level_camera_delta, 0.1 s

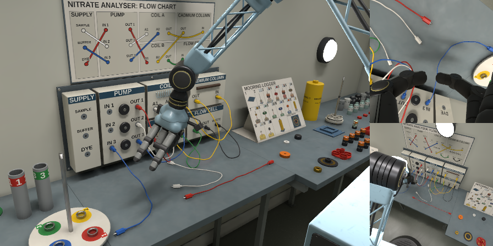R -50 474 939, -20 97 12, -49 1 -87, 16, tips 0 -21 158, 30 124 157, 0 19 160, -30 125 157. Base. Camera 652, 1 37 93, 100 -3 0

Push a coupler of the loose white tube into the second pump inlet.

R535530513496481498499t500500500i500500500m500501500r500500500 B500500500
